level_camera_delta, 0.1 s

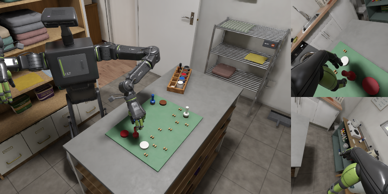R -595 528 701, 0 100 0, 34 0 -94, 96, tips 15 -12 123, 21 106 124, 4 106 125, -13 107 122, -28 104 102. L -56 802 764, 0 100 0, -57 0 82, 37, tips 15 -20 124, 24 -73 125, 6 -73 125, -10 -40 66, -21 -39 59. Base. Camera 908, 0 62 78, 100 0 0

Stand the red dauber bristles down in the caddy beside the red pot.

R500500500 L498517500500500500491t501496500i500504500m501504500r500500500l501500499 B500500500
